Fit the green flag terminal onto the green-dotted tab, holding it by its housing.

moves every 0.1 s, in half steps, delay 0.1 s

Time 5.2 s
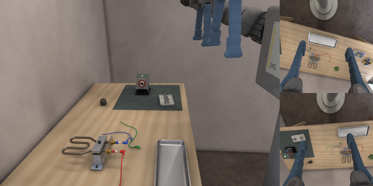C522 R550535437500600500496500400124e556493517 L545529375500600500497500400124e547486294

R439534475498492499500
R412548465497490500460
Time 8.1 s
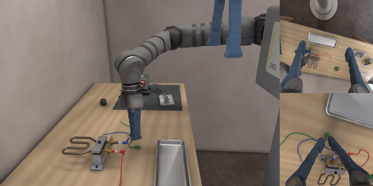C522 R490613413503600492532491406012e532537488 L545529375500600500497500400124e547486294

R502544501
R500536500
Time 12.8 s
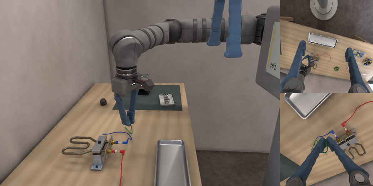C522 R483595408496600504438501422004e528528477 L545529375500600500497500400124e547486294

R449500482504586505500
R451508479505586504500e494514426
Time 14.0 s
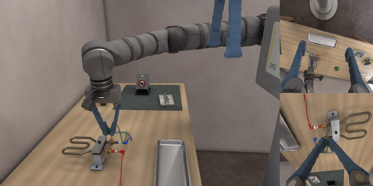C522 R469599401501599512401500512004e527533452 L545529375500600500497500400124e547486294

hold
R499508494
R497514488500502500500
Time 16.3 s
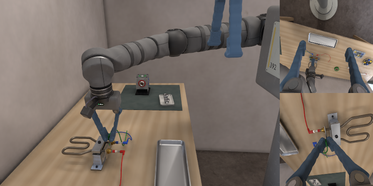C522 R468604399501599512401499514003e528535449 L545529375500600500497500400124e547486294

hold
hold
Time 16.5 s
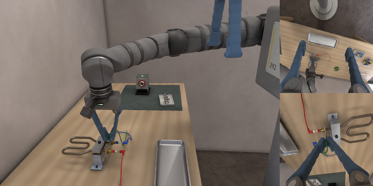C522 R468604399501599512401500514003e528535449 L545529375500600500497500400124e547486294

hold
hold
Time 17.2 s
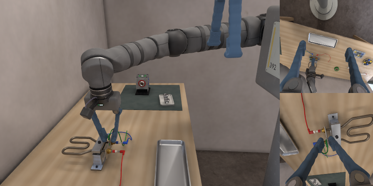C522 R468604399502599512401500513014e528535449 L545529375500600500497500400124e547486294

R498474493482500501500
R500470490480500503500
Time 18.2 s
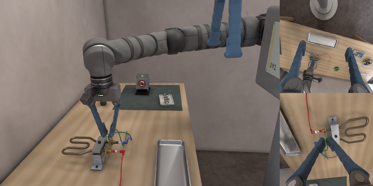C522 R468599398500600500401500514000e527535457 L545529375500600500497500400124e547486294

hold
hold
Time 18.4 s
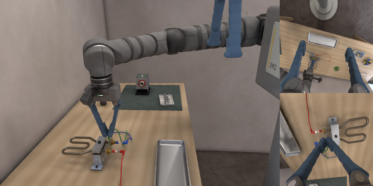C522 R468599398500600500401500514000e527535457 L545529375500600500497500400124e547486294

R500504500
R500510500
R500516500
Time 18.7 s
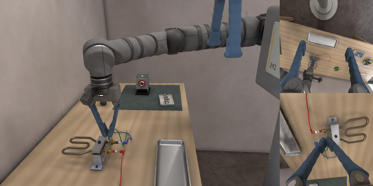C522 R468599398500600500401500514000e527535457 L545529375500600500497500400124e547486294

R500518500
R502520501
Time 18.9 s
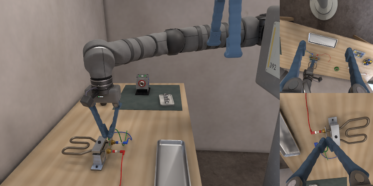C522 R468600398500600500401500514000e527536456 L545529375500600500497500400124e547486294

R503526502
R503532502
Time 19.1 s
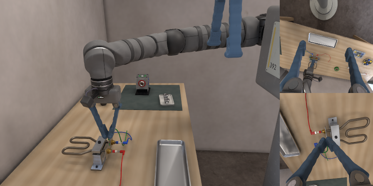C522 R468600397500600500401500514000e527536456 L545529375500600500497500400124e547486294

R505540504
R505544504
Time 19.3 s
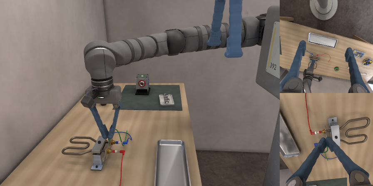C522 R468601397500600500401500514000e527536457 L545529375500600500497500400124e547486294

R505548504e505536504
R504546505
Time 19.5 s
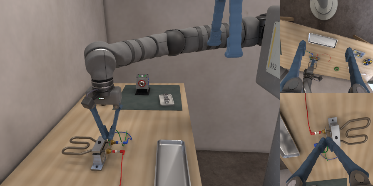C522 R468602397499600500401499513000e527537457 L545529375500600500497500400124e547486294

hold
hold
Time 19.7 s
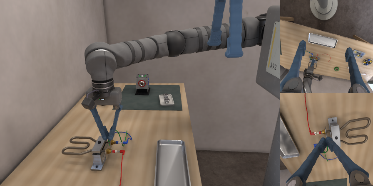C522 R468602397499600500401499513000e527538457 L545529375500600500497500400124e547486294

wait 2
R502522504
R500504503500500497510
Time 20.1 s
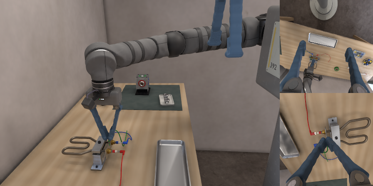C522 R468602397499600500401499513000e527538457 L545529375500600500497500400124e547486294

R500500500500500497508
R500498500
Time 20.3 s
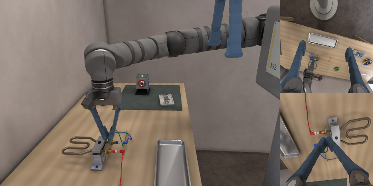C522 R468602397500600500401500513000e527538457 L545529375500600500497500400124e547486294

R500498500500500500500
R500498500
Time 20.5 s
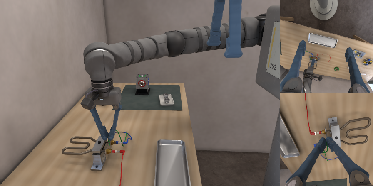C522 R468602397500600500401500513013e527538456 L545529375500600500497500400124e547486294

hold
R499500502
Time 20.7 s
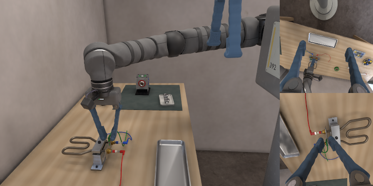C522 R468602397500600500401500513014e527538456 L545529375500600500497500400124e547486294

R499506502
R500514500
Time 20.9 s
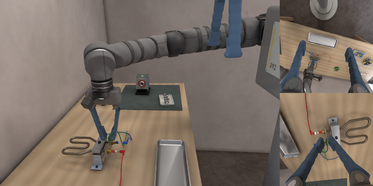C522 R468602397500600500401500513014e527538457 L545529375500600500497500400124e547486294

R500518500
R500516500
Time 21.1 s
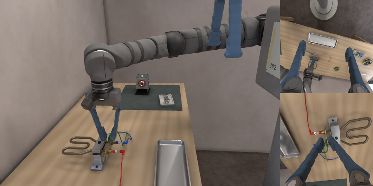C522 R468603398500600500401500513014e527538457 L545529375500600500497500400124e547486294

hold
hold
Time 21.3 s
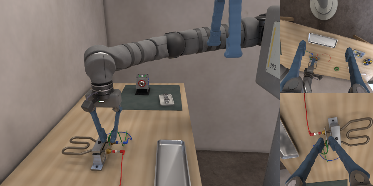C522 R468604398500600500401500513014e527539456 L545529375500600500497500400124e547486294

hold
R500502500500500500486
hold
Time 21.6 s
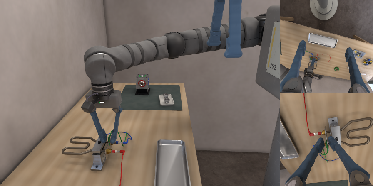C522 R468604398500600500401500513014e527539456 L545529375500600500497500400124e547486294

R500500500
hold
hold
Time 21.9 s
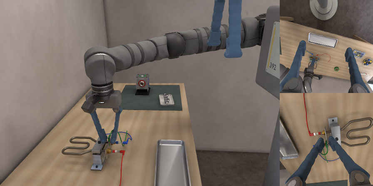C522 R468604398500600500401500513011e527539456 L545529375500600500497500400124e547486294

hold
R500498500
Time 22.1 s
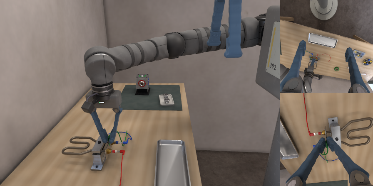C522 R468605398500600500401500513004e527539456 L545529375500600500497500400124e547486294

R500494500
R500492500
hold
hold
R500500500
hold
hold
hold
R500500500500500500510
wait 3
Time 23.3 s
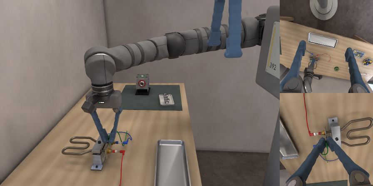C522 R468605398500600500401500513004e527539456 L545529375500600500497500400124e547486294

hold
hold
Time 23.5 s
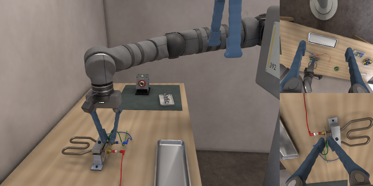C522 R468604398500600500401500513016e527539456 L545529375500600500497500400124e547486294

hold
R500486500
R500468500500500500514
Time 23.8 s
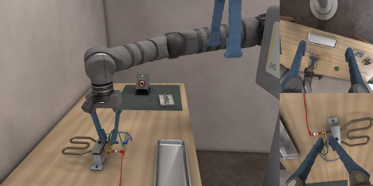C522 R468604398500600500401500513016e527539456 L545529375500600500497500400124e547486294

R504440501
R508418503500500500530
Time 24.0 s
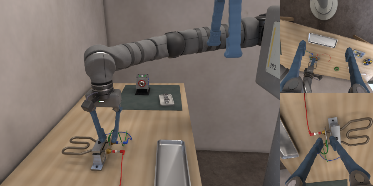C522 R468603398500600500401500513030e527538457 L545529375500600500497500400124e547486294

R519396509
R531384512500500500534
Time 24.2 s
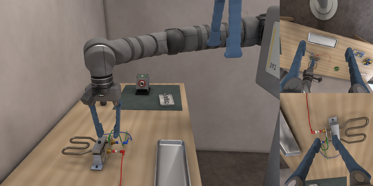C522 R469595398500600500401500513058e527532459 L545529375500600500497500400124e547486294

R546384519
R557396524e504446555
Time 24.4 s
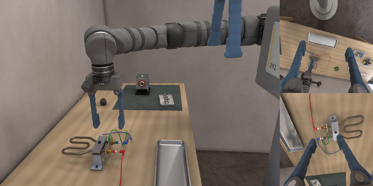C522 R470588398499600500401499513076e527529460 L545529375500600500497500400124e547486294

R558418525
R552442523
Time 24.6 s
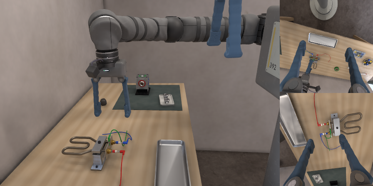C522 R474579400499600500401499513080e527524465 L545529375500600500497500400124e547486294

R535466516
R521484508
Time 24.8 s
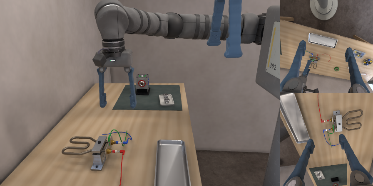C522 R479573402499600500401499513080e527522469 L545529375500600500497500400124e547486294

hold
hold
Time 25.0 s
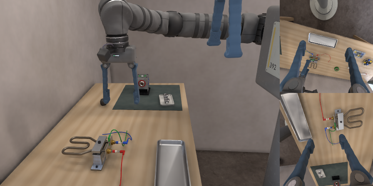C522 R481572403499600500401499513080e528521471 L545529375500600500497500400124e547486294

hold
hold
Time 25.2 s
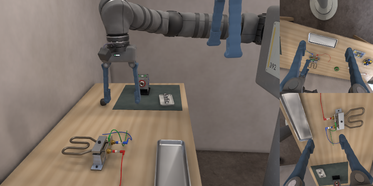C522 R481571403500600500401500513080e528521471 L545529375500600500497500400124e547486294

hold
hold
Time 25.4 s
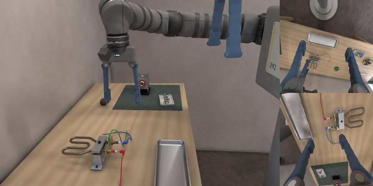C522 R481571403500600500401500513080e528521471 L545529375500600500497500400124e547486294

hold
hold
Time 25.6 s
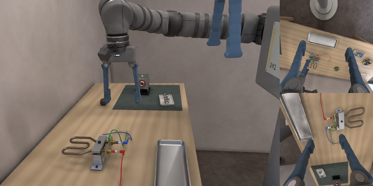C522 R481571403500600500401500513080e528521471 L545529375500600500497500400124e547486294

hold
hold
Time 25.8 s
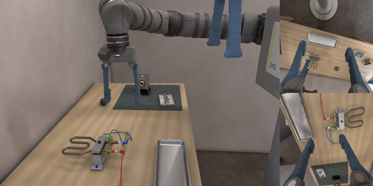C522 R481571403500600500401500513080e528521471 L545529375500600500497500400124e547486294

done
